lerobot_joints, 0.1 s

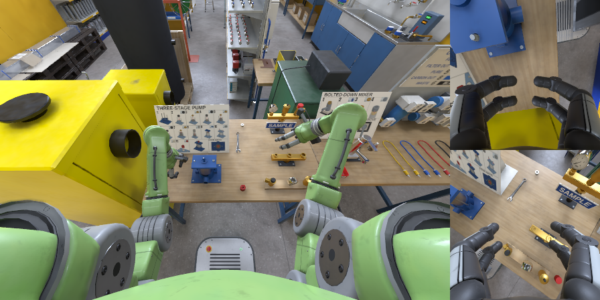R joints 24 -25 96 49 72 -128 87, 532 -281 289, 41 28 -87, 57 -82 0, 86, tips 19 -51 147, 18 51 147, -18 51 147, -18 -50 147. L joints 7 -26 73 65 58 -145 38, 450 243 143, 0 -1 -100, -98 21 0, 24, tips 18 20 131, 18 -20 130, -18 -20 130, -18 20 131. Torso joints 831. Base. Head 0 55. Camera 105 -1 807, 57 0 -82, 0 -100 0
{"right_j1.pos": 24.0, "right_j2.pos": -25.4, "right_j3.pos": 96.4, "right_j4.pos": 49.3, "right_j5.pos": 71.7, "right_j6.pos": -128.2, "right_j7.pos": 86.6, "right_grip.pos": 68, "right_thumb_x.pos": 18.7, "right_thumb_y.pos": -50.8, "right_thumb_z.pos": 146.6, "right_index_x.pos": 18.4, "right_index_y.pos": 50.7, "right_index_z.pos": 146.8, "right_middle_x.pos": -18.4, "right_middle_y.pos": 50.8, "right_middle_z.pos": 146.6, "right_ring_x.pos": -18.4, "right_ring_y.pos": -50.1, "right_ring_z.pos": 147.1, "left_j1.pos": 7.5, "left_j2.pos": -26.0, "left_j3.pos": 72.7, "left_j4.pos": 64.6, "left_j5.pos": 58.0, "left_j6.pos": -144.6, "left_j7.pos": 37.8, "left_grip.pos": 19, "left_thumb_x.pos": 18.4, "left_thumb_y.pos": 19.9, "left_thumb_z.pos": 130.7, "left_index_x.pos": 18.4, "left_index_y.pos": -19.7, "left_index_z.pos": 130.3, "left_middle_x.pos": -18.4, "left_middle_y.pos": -19.9, "left_middle_z.pos": 130.4, "left_ring_x.pos": -18.4, "left_ring_y.pos": 19.7, "left_ring_z.pos": 130.8, "t1.pos": 831.1, "forward.pos": 0.0, "left.pos": 0.0, "turn_left.pos": 0.0, "pan.pos": 0.0, "tilt.pos": 54.9}

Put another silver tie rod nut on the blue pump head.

{"right_j1.pos": 24.0, "right_j2.pos": -25.4, "right_j3.pos": 96.4, "right_j4.pos": 49.4, "right_j5.pos": 71.6, "right_j6.pos": -128.1, "right_j7.pos": 86.6, "right_grip.pos": 68, "right_thumb_x.pos": 18.7, "right_thumb_y.pos": -51.0, "right_thumb_z.pos": 146.6, "right_index_x.pos": 18.4, "right_index_y.pos": 51.0, "right_index_z.pos": 146.8, "right_middle_x.pos": -18.4, "right_middle_y.pos": 51.3, "right_middle_z.pos": 146.5, "right_ring_x.pos": -18.4, "right_ring_y.pos": -51.1, "right_ring_z.pos": 147.0, "left_j1.pos": 14.7, "left_j2.pos": -24.8, "left_j3.pos": 67.0, "left_j4.pos": 67.9, "left_j5.pos": 55.7, "left_j6.pos": -142.0, "left_j7.pos": 26.1, "left_grip.pos": 19, "left_thumb_x.pos": 18.4, "left_thumb_y.pos": 19.8, "left_thumb_z.pos": 130.7, "left_index_x.pos": 18.4, "left_index_y.pos": -19.8, "left_index_z.pos": 130.3, "left_middle_x.pos": -18.4, "left_middle_y.pos": -19.6, "left_middle_z.pos": 130.3, "left_ring_x.pos": -18.4, "left_ring_y.pos": 19.8, "left_ring_z.pos": 130.8, "t1.pos": 831.2, "forward.pos": -0.1, "left.pos": -0.1, "turn_left.pos": 0.0, "pan.pos": 0.0, "tilt.pos": 54.9}
